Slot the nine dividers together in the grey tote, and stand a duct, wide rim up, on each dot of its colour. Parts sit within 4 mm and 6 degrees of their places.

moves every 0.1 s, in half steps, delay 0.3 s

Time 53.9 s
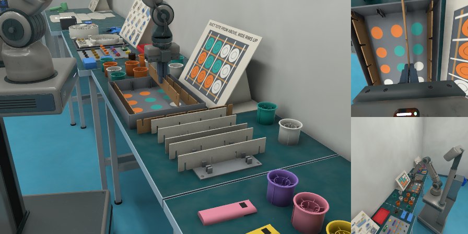C525 R487598532498600505593500537002e437468516

R500524498498500498500
R500528500496500497500
R500532500494500497500
R500532502
R500528502496500498500
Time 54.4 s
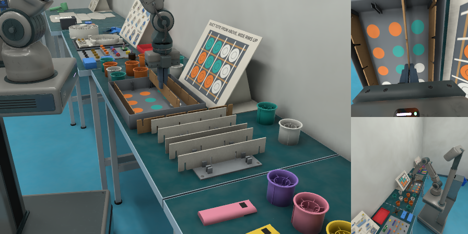C525 R487603531499600504593500537002e440471517

R500520500
R500510500
R500504500
hold
hold
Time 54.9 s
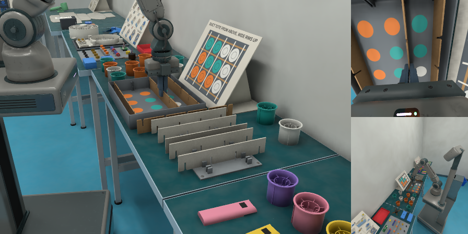C525 R487610532500600500593500537002e444474521

R500502500500500500511
hold
hold
hold
hold
hold
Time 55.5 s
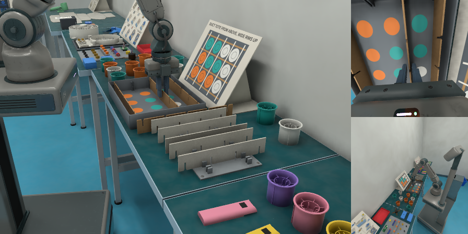C525 R487610531500600500593500537013e445475521

R500474500
R500450498500502500500
R506440485500514500500
R513448472500528502500
R518466464500536502500
R516482464500540500500
R516490466500540500500
